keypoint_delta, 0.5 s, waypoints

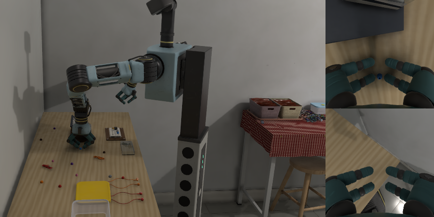R -200 682 2360, -32 91 28, 66 0 75, 21, tips 19 -19 109, 19 18 109, -19 18 109, -19 -18 109. L -353 768 1827, 0 100 3, 100 0 1, 18, tips 19 17 109, 19 -17 109, -19 -17 109, -19 17 109. Base. Camera 765, 2 29 96, 100 -6 0

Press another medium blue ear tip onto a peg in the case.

R500500499t500500500i500500500m500500500r500499500 L499500498491500502511500502t500495500i500505500m500505500r500495500 B499500500
